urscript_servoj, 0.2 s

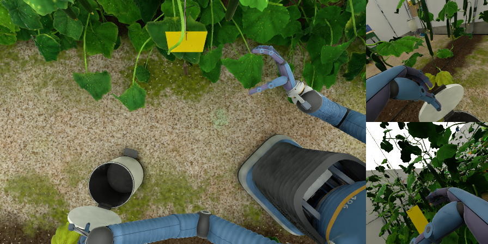R joints 27 15 -21 139 -19 -48 105, 674 -83 848, 73 69 1, 66 -70 29, 116, tips 15 -27 139, 23 111 142, 6 111 142, -11 111 137. L joints 47 22 31 97 -29 -103 71, 691 801 665, 37 12 -92, 41 -91 5, 39, tips 15 -15 145, 23 -69 142, 6 -70 142, -10 -71 137. Torso joints 131. Camera 700 228 1722, 3 -2 -100, -71 -71 0
servoj([0.4721, 0.2559, -0.3626, 2.4266, -0.3231, -0.8373, 1.8240]) # right
rq_move(0) # right
set_thumb([0.015, -0.027, 0.139]) # right
set_index([0.023, 0.111, 0.142]) # right
set_middle([0.006, 0.111, 0.142]) # right
set_ring([-0.011, 0.111, 0.137]) # right
servoj([0.8283, 0.3810, 0.5358, 1.6947, -0.5037, -1.7974, 1.2369]) # left
rq_move(168) # left
set_thumb([0.015, -0.015, 0.145]) # left
set_index([0.023, -0.069, 0.142]) # left
set_middle([0.006, -0.070, 0.142]) # left
set_ring([-0.010, -0.071, 0.137]) # left
set_torso([0.131])

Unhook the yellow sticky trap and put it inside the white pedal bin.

servoj([0.4747, 0.2556, -0.3634, 2.4272, -0.3223, -0.8398, 1.8229]) # right
servoj([0.7831, 0.3382, 0.5137, 1.7915, -0.4184, -1.7304, 1.2039]) # left
rq_move(162) # left
set_thumb([0.015, -0.013, 0.145]) # left
set_index([0.023, -0.070, 0.142]) # left
